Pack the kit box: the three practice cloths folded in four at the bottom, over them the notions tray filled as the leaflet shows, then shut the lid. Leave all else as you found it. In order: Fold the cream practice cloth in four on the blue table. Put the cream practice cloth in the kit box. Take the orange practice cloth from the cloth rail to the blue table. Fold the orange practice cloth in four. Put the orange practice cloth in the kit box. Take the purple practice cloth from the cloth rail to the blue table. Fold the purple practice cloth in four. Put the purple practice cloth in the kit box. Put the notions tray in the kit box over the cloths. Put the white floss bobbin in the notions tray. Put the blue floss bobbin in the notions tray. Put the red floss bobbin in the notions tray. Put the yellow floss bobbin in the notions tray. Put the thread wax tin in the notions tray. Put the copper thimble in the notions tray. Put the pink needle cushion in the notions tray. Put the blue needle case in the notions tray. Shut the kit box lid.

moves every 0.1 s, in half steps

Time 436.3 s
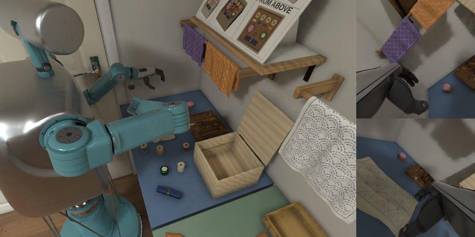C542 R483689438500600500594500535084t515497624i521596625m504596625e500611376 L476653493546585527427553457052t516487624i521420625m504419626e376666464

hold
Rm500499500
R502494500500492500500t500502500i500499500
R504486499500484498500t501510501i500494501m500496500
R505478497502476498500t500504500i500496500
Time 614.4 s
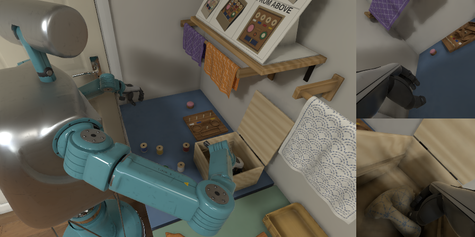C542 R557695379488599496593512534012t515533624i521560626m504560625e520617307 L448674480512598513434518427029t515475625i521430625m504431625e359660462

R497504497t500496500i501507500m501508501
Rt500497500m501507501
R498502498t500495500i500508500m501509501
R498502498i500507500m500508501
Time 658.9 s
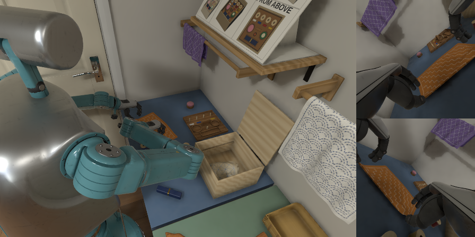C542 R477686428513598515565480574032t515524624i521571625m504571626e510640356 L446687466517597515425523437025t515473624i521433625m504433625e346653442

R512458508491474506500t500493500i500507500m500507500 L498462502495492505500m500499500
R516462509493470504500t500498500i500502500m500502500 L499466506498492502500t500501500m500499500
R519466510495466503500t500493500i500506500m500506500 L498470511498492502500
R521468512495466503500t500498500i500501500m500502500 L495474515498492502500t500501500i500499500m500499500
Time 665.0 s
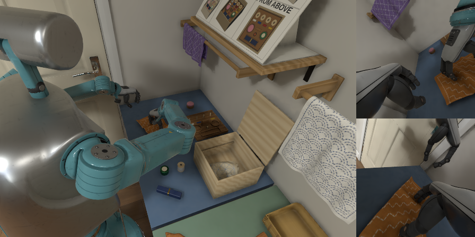C542 R474698456500600501440499580077t515498624i521592625m504590625e504628372 L444675477512598513435518426029t515475624i521431625m504431625e351650448

Rt500501500i500496500m500498500
R502508498t501510501i500494500
Rt501526500i500485500m500492500
Rt502541496i499477498m500487499
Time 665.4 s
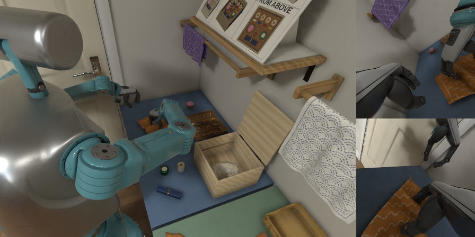C542 R475697456500600501440499580058t515509625i521580625m504585625e504628372 L444675476512598514435518426029t515475624i521431625m504431625e351650448

Rt503542493i499476497m500485498
Ri500482496m500485498
Rt501511496m500488499
Rt499495502i500501501m500497501
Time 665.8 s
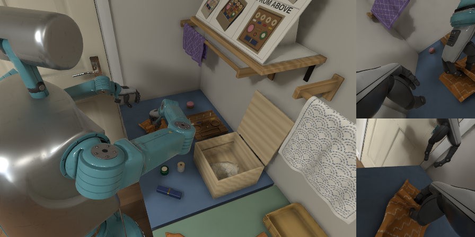C542 R474698456500600501439499580008t517542619i521562622m504567623e504628372 L444675477512598513435518426029t515475624i521431625m504431625e351650448

Rt498480505i500512503m500509502
Rt498471505i500520503m500515502
Rt499473503i501521502m500515502
Rt500478501i501517500
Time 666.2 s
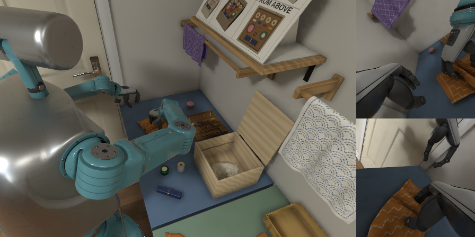C542 R474697456499600501440499580051t515516624i521581625m504582625e504628372 L444675477512598513435518426029t515475624i521431625m504431625e351650448

Rt500483500i501510499m500503500
Rt500488500i500502500
Rt500500501i500496500m500498500
Rt500506501i500493501m500497501
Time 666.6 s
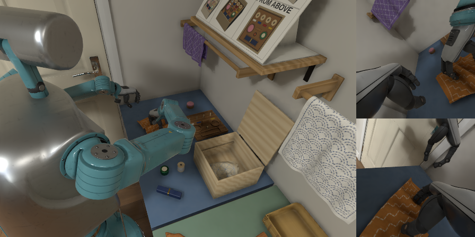C542 R474698456500600501440499580063t515505624i521584625m504583625e504628372 L444675477512598513435518426029t515475624i521431625m504431625e351650448

Rt500506500
Rt500504500m500498500
R502508498t500504500
Rt500505500
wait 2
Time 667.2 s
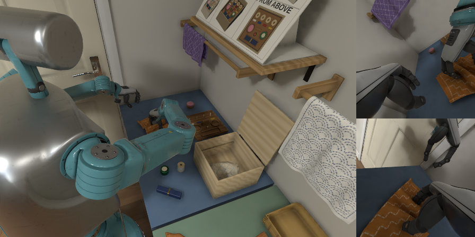C542 R475697456500600501440499580057t515509624i522581626m504581625e504628372 L444675477512598513435518426029t515475624i521431625m504431625e351650448

Rt501505500i499497500m500498500
Rt501516499i499489499m500494500
Rt502527496i499482497m500491498
Rt502525496i500484497m500491498
Rt501514497m500493499
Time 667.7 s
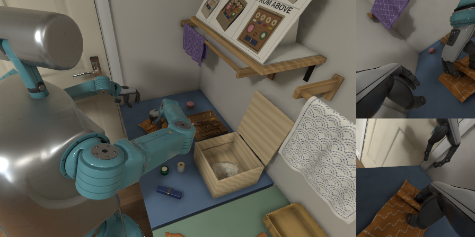C542 R475698456500600500440500580022t516531622i521565623m504572623e504628372 L444675477512598513435518426029t515475624i521431625m504431625e351650448

R500506500t500501500i500500501m500498500
Rt499488503i500509502m500505502
Rt499482503i500514502m500509502
Rt499482503i501515502m500508502
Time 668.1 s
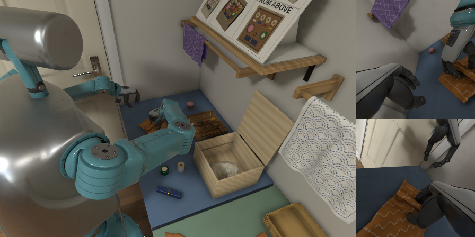C542 R474698456499600501440499580029t516527623i521570624m504573624e504628372 L444675477512598513435518426029t515475624i521431625m504431625e351650448

Rt499484502i501511501m500506501
Rt499487501i500507501m500504501
Rt500489500i500502500
Rt500498500i500497500m500498500
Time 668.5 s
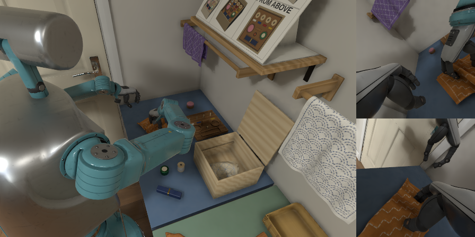C542 R474697457500600501440499580051t515514624i521581626m504579625e504628372 L444675477512598513435518426029t515475624i521431625m504431625e351650448

Rt500504500i500495500m500497500
R503508497t501506500i500497500m500499500
Rt502520497i499490498m500494499
Rt503533492i499481495m500490497
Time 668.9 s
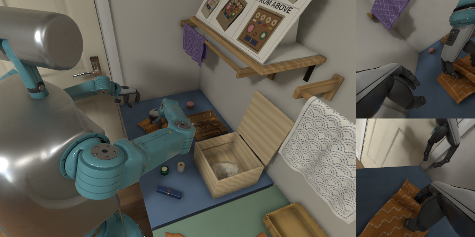C542 R475697456500600501440499580041t515519624i521575625m504576625e504628372 L444675476512598513435518426029t515475624i521431625m504431625e351650448

Rt503533490i499479495m500488497
Rt501517495i500488497m500491498
R502504498t499500502i500497501m500495501
R502506498t499494503i500500501
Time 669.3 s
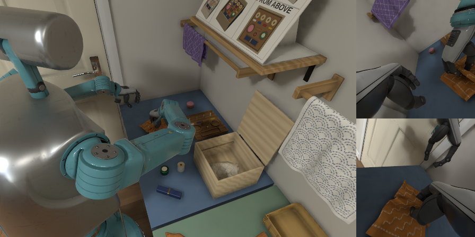C542 R475698456500600501439499580003t517544619i520560622m504563622e504628372 L444675477512598513435518426029t515475624i521431625m504431625e351650448

Rt499493503i500501501
Rt499494503i501502502m500499502
R502508498t499494503i501503502m500500502
Ri500504501m500501501
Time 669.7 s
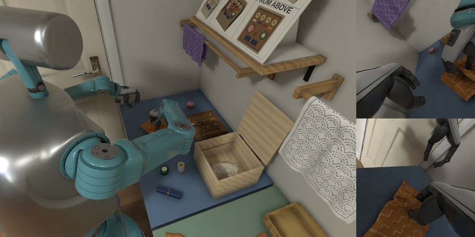C542 R474698456499600501440499580008t516538622i521559624m504562624e504628372 L444675477512598513435518426029t515475624i521431625m504431625e351650448

Rt499493501i500505501m500503501
Rt499489502i500507501m500506501
R502508498t499487502i500508501m500508501
Rt500488502i500508501
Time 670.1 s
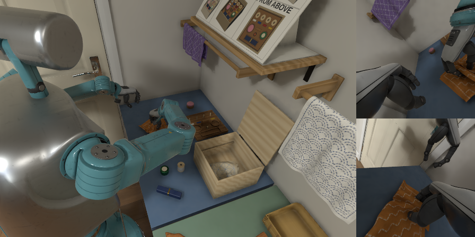C542 R474698456499600501440499580018t515532623i521565624m504566624e504628372 L444675476512598513435518426029t515475624i521431625m504431625e351650448

Rt500488502i500506501m500506501
Rt500489502i501505501
Rt500490501
R503508497t500496501i500499501m500499501
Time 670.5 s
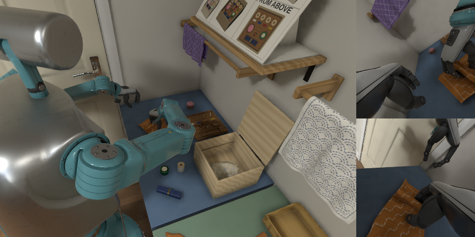C542 R474697457500600501440499580031t515525624i521571625m504571625e504628372 L444675477512598513435518426029t515475624i521431625m504431625e351650448

Rt501505500i500497500m500499500
Rt502520495i499488497m500494498
Rt503532488i499480493m500490496
R500508498t503531487i499480493m500489496
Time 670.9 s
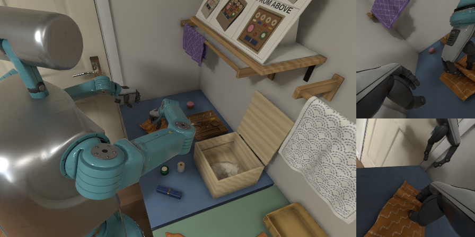C542 R475698456500600501440499580005t517542620i521559623m504565623e504628372 L444675477512598513435518426029t515475624i521431625m504431625e351650448

Ri500487495m500492498
R500504498t502516493i500488496
Rt501513495i500489497m500496500
R500508500t500508498i499492498m500497500
